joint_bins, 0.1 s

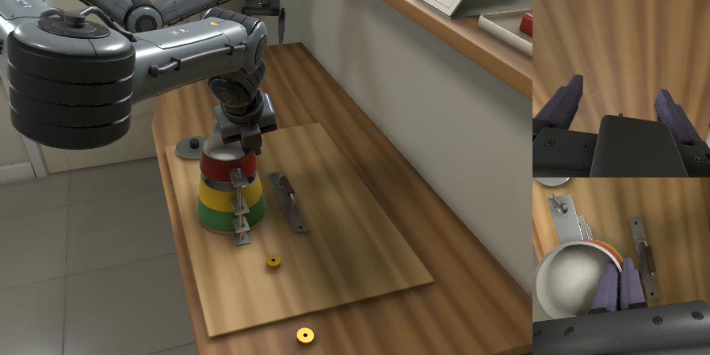R joints 99 78 -113 130 -52 -2 -128, 393 -259 161, 21 39 -90, 98 -11 19, 7. L joints 38 6 6 72 1 -110 55, 616 336 119, 0 0 -100, 91 -42 0, 94. Torso joints 656. Base. Camera 172 -986 673, 26 75 -61, 95 -32 0

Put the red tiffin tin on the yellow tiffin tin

128 127 124 126 132 127 126 1 128 128 128 128 128 127 128 255 127 128 128 128
